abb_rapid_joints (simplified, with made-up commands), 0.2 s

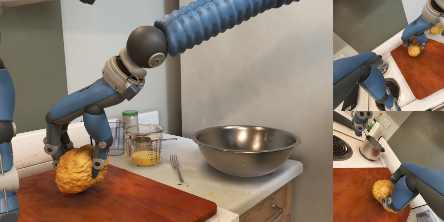R joints 94 -21 52 45 76 36 -130, 828 291 106, 22 -11 -97, 81 58 12, 35, tips 29 45 197, 37 103 199, 7 108 199, -22 112 193. L joints 149 35 -14 112 -12 4 -25, 643 540 191, 0 0 -100, -100 0 0, 154, tips 26 17 196, 37 -167 198, 7 -168 200, -22 -169 194. Torso joints 432. Camera 201 644 345, 69 -70 -17, -72 -70 -3
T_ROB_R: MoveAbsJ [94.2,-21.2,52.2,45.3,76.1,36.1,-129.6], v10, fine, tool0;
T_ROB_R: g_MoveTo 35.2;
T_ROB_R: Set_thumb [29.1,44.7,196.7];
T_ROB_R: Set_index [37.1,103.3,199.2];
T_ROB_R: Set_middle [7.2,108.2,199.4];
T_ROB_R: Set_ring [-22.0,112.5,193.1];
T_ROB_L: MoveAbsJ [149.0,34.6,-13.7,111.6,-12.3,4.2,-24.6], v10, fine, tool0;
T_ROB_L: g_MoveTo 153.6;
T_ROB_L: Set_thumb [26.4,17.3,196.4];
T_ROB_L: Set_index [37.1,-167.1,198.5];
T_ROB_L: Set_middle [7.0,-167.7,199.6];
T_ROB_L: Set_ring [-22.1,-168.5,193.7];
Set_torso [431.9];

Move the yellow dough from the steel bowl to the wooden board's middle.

T_ROB_R: MoveAbsJ [90.9,-22.3,51.0,42.6,71.3,33.8,-126.2], v150, fine, tool0;
T_ROB_R: g_MoveTo 19.7;
T_ROB_R: Set_thumb [28.8,62.2,191.9];
T_ROB_R: Set_index [36.6,92.7,196.3];
T_ROB_R: Set_middle [7.3,101.8,197.3];
T_ROB_R: Set_ring [-21.8,110.9,192.7];
T_ROB_L: MoveAbsJ [148.8,34.5,-13.6,111.6,-12.3,4.2,-24.6], v10, fine, tool0;
Set_torso [433.8];
